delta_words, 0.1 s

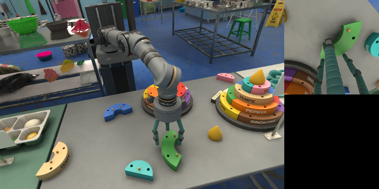R 54 550 449, 0 100 0, -9 0 -100, 88. Base. Camera 582, -6 57 82, 99 10 0

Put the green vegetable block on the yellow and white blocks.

R down 9 tipaway 0 close 39 B500500500
